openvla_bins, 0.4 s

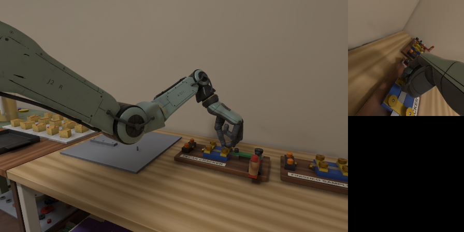R 207 102 795, 0 97 24, 93 8 -35, 7, tips 16 40 148, 31 74 151, 7 58 144, -13 51 68. Base. Camera 362, 0 -97 -24

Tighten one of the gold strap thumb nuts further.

128 128 128 128 128 128 32 125 120 130 129 136 129 128 134 129 128 128 128 128 128 128
